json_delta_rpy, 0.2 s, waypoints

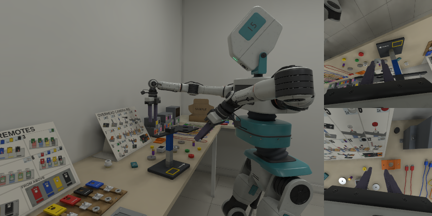R 601 -401 178, 0 0 -100, -66 -76 0, 46. L 393 54 169, 45 -46 -76, 73 69 1, 25. Base. Camera 658 953 429, -9 -99 -12, -100 9 0

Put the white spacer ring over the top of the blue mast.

{"right": {"position": {"x": 0.2, "y": -0.1, "z": -0.1}, "rotation": {"roll": -0.1, "pitch": 0.0, "yaw": 0.0}, "grip": 0.35}, "left": {"position": {"x": 21.1, "y": 14.6, "z": 40.0}, "rotation": {"roll": 0.6, "pitch": -0.4, "yaw": 1.5}, "grip": 0.00}, "base": {"forward": 0.1, "left": -0.1, "turn_left": 0.0}}
